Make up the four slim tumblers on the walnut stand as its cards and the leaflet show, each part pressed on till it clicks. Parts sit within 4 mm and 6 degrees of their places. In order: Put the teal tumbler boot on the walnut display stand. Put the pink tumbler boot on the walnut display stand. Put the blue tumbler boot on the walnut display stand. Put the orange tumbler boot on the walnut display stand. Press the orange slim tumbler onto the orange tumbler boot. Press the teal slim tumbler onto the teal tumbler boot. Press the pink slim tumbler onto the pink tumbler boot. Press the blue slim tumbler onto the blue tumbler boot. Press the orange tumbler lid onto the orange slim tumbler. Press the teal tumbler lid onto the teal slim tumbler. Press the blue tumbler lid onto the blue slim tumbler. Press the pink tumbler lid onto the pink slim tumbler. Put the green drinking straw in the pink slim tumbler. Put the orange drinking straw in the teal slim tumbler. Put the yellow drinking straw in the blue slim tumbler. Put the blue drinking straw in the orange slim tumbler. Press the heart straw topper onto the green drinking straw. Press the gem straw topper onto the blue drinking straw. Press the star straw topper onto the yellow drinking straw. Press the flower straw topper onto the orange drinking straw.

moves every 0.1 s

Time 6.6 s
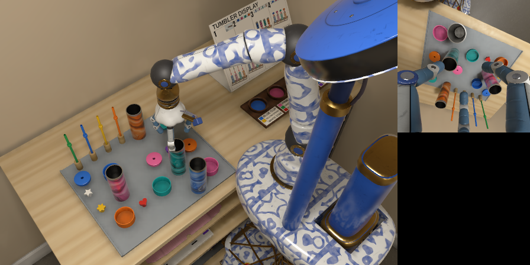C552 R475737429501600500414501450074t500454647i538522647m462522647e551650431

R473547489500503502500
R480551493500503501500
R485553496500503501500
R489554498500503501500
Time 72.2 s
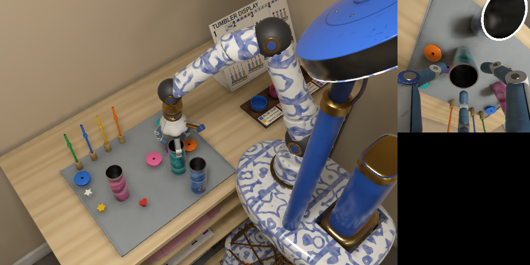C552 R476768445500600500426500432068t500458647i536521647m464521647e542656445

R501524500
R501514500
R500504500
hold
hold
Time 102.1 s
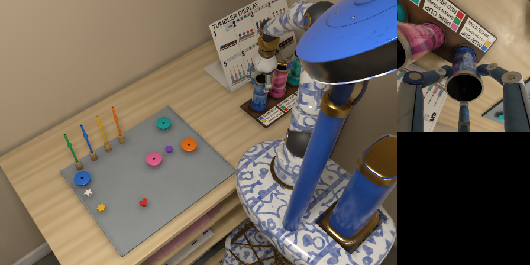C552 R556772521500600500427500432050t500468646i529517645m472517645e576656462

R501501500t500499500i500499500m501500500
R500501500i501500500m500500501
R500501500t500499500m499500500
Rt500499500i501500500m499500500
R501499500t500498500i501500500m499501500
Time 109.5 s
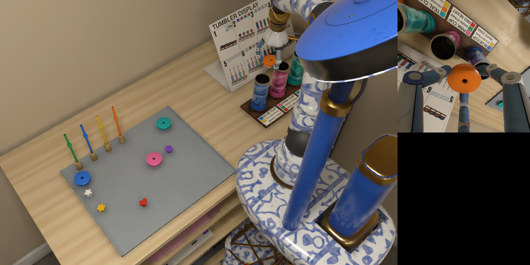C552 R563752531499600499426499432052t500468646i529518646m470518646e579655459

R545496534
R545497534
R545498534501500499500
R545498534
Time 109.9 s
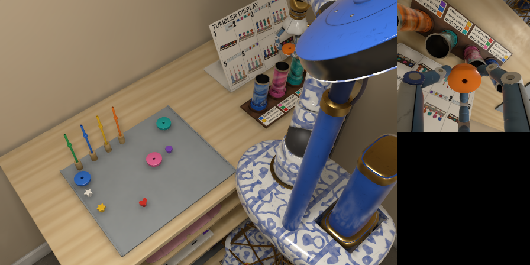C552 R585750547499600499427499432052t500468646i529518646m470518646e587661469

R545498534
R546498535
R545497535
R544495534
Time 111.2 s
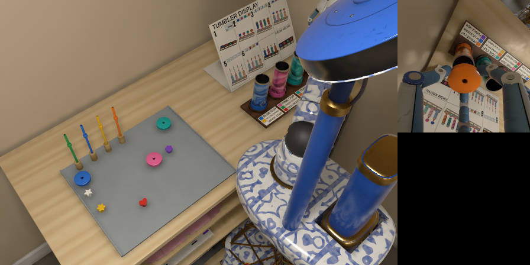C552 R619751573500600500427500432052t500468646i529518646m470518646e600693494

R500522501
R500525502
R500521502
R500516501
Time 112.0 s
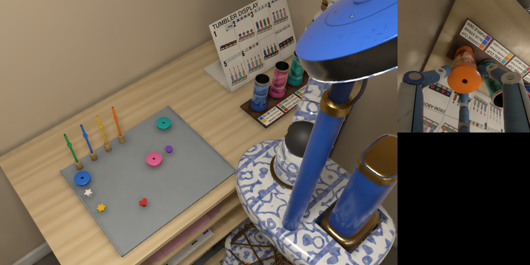C552 R619764574500600500427500432052t500468646i529518646m470518645e601694495

R500513500
R500513501t500530486i462477477m537478479
R501512501
hold
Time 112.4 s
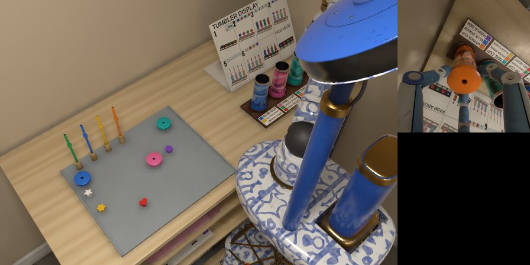C552 R619765574500600501427500432051t500468645i528518645m470518645e601694495

hold
R500506500t500516495i479487492m521488493
R500501500t500499500i500499500m501500500
R501501501i501500500m500501500
Rt500499500i501500500m500501500
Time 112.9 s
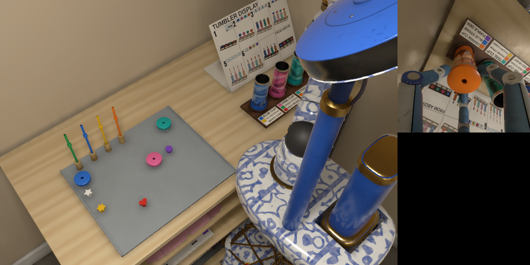C552 R619764574500600500427500432056t500466646i530519646m468519646e601695495

R500501500t500499500i501500500m499500500
R500499500t500498500i501501500m499500500
R500490500t500494500i505503500m496502500
R499482499t500494501i506502501m495502501
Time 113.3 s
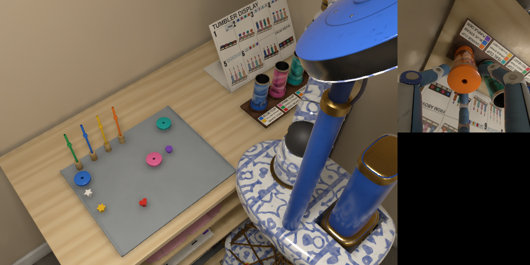C552 R619763574500600500427500432060t500463646i532520646m466520646e601694495

R495478497i504501501
R489479494m499500501
R476484489t500499500
R464490484
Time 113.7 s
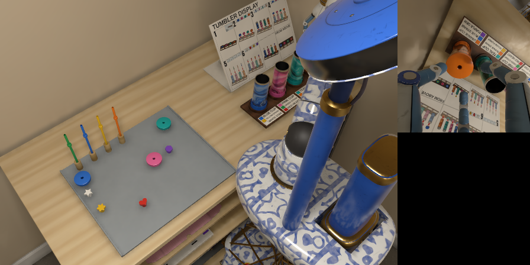C552 R614755571500600500427500432068t500459647i536521647m463521647e599687491

R455496479
R451500476
R449502475
R449502476
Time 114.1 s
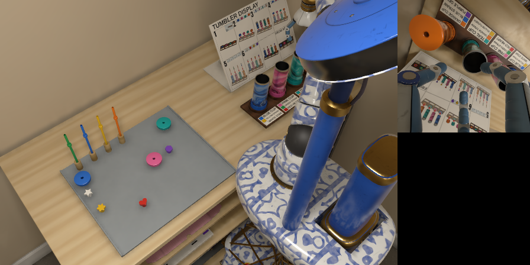C552 R594755562500600500427501432068t500458646i536521647m463521647e591673482

R448502476
R448503475
R448503475
R448503476
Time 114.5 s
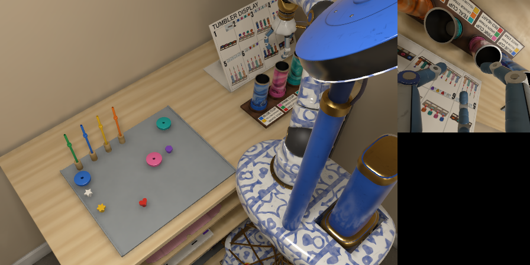C552 R572756551500600500426501432068t500458646i536521647m463521647e582665475

R448503476
R449503475
R449504475
R449505476
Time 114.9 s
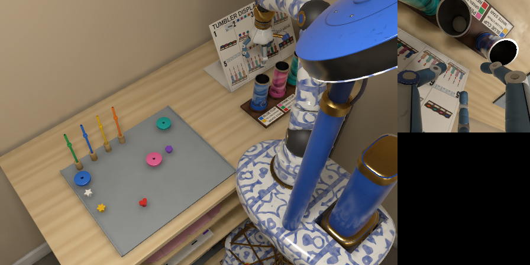C552 R550757540500600500426501432068t500458646i536521647m463521647e574661470

R449505476
R448505476
R449505476
R450506476
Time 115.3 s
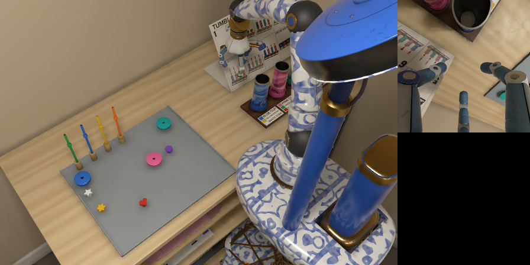C552 R528760530501600500427501432068t500458646i536521647m463521647e566660468

R450507475
R448508475
R448509476
R449510476
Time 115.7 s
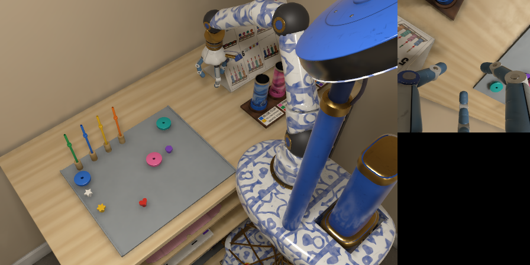C552 R507763520501600500427501432068t500458646i536521647m463521647e557662468

R450512475e478511506
R450513476e476512507
R451515477e472514505
R451518476500500501500
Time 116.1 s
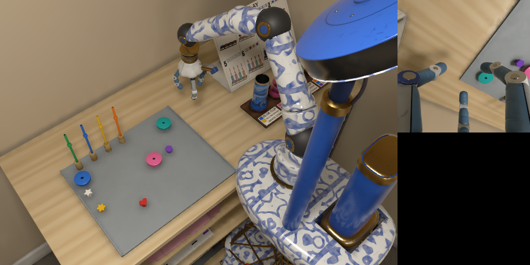C552 R485769509501600500427501432068t500458646i536521647m463521647e545667471

R453522477
R455525479
R460531481
R467537484
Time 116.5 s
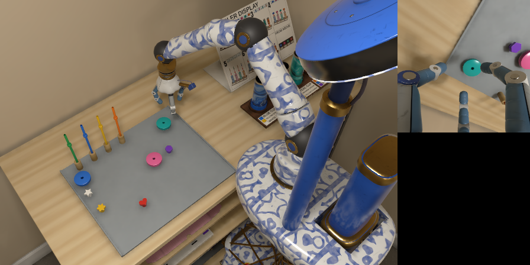C552 R466780500501600500427501432068t500458646i536521647m463521647e531677472

R479536490
R489530495
R497517499
hold
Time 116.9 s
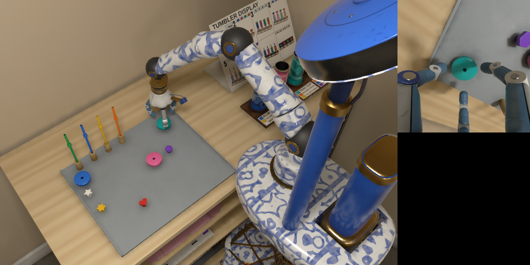C552 R460792497501600500427500432068t500458646i536521647m463521647e524684474

R501500500
hold
R500501500
R499509500
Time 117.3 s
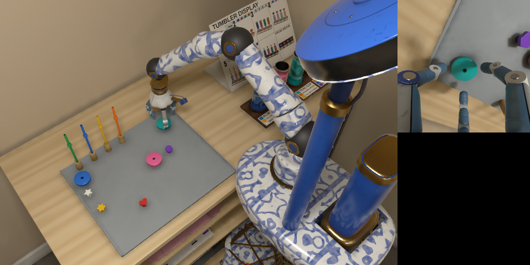C552 R460792497500600500427500432068t500458646i536521647m463521647e524684474

R498518499
R498522499
R499519499
R500511500
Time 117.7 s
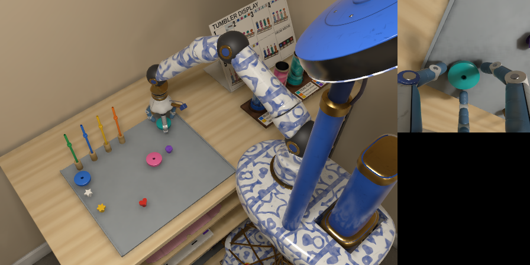C552 R460800497500600500427500432068t500458646i536521647m463521647e521689475

R500504500
hold
hold
Rt500505500i495497500m505497500
hold
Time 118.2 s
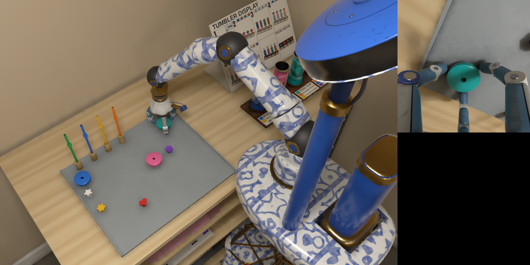C552 R460801497500600500427500432063t500460647i534520647m465520647e521689475

Rt500505500i495497500m505497500
Rt500505500i495497500m505497500
Rt500505500i495497500m505497500
Rt500502500i498499500m505497500
Rt500511496i485491494m515491494
Rt500524491i470483485m529483485
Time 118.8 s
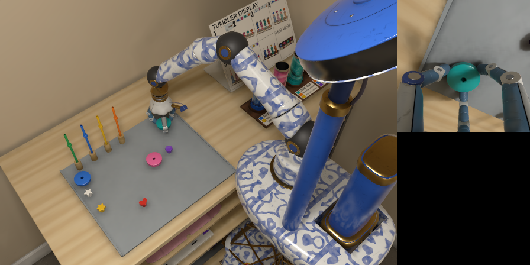C552 R460801497500600500427500432053t500465647i530517647m470517647e521689475

Rt500533485i460477474m539478475
Ri461478475
R501495500
R501486500
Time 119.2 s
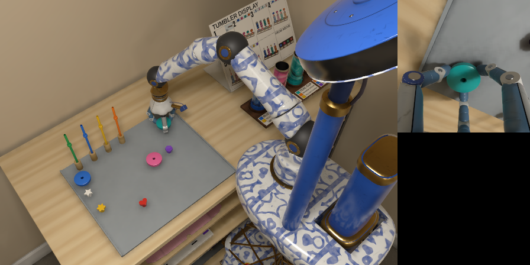C552 R460801497500600500427500432050t500467646i528517646m471517646e521689475

R507478503t500531486
R517475508
R529475513
R539477518
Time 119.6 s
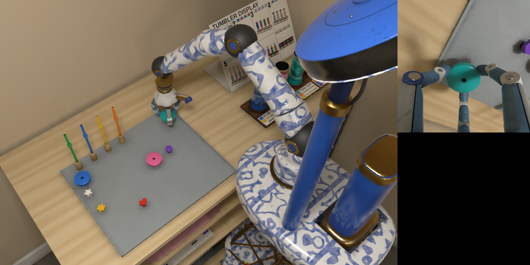C552 R466791500500600500427500432050t500467646i528517646m471517646e528681475

R545479521
R546481522
R547481522
R547480522
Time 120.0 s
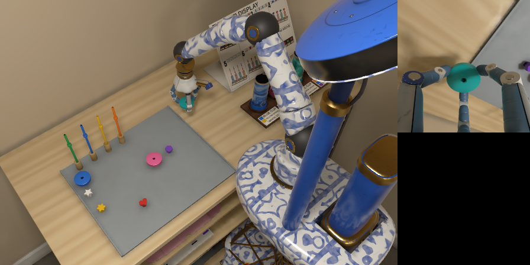C552 R485783509499600500427500432050t500467646i528517646m471517646e542672475

R547480522
R546480522
R545479522
R546478521
